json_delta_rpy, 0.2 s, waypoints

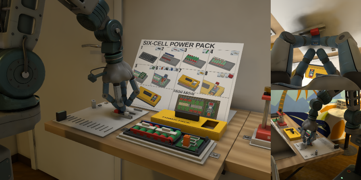R 529 -251 845, 19 -15 -97, 97 15 17, 21, tips 0 -25 156, 23 0 156, 0 15 153, -15 0 153. Base. Camera -248 -485 1095, 94 23 -24, 24 -97 2

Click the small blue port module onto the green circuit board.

{"arm": {"position": {"x": -7.3, "y": -12.1, "z": 20.0}, "rotation": {"roll": -0.1, "pitch": -0.3, "yaw": -0.2}, "grip": 0.04, "thumb": {"thumb_x": 0.0, "thumb_y": 5.6, "thumb_z": -2.0}, "index": {"index_x": -8.5, "index_y": 0.0, "index_z": -3.6}, "middle": {"middle_x": 0.0, "middle_y": 0.5, "middle_z": 0.2}, "ring": {"ring_x": -0.1, "ring_y": 0.0, "ring_z": -0.1}}, "base": {"forward": 0.3, "left": 0.0, "turn_left": 0.0}}
